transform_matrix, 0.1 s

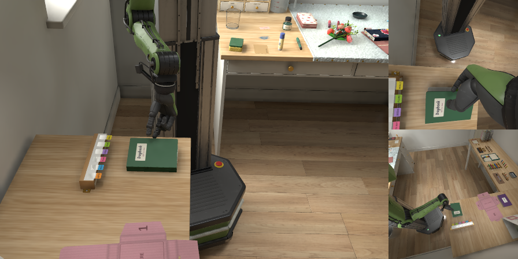R 351 -261 66, 48 -55 -68, -40 56 -73, 12, tips 15 28 125, 15 66 125, 6 44 74, -10 40 66. Base. Camera 1324 -504 827, -75 29 -60, 34 94 3
matrix: -0.783 -0.398 0.478 0.351 -0.621 0.558 -0.551 -0.261 -0.048 -0.728 -0.684 0.066; gripper: 0.012; thumb: 0.015 0.028 0.125; index: 0.015 0.066 0.125; middle: 0.006 0.044 0.074; ring: -0.010 0.040 0.066
base: 0.000 0.000 0.000

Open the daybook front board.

matrix: -0.783 -0.400 0.476 0.360 -0.621 0.551 -0.557 -0.265 -0.039 -0.732 -0.680 0.088; index: 0.015 0.066 0.126; middle: 0.006 0.043 0.074; ring: -0.010 0.040 0.065
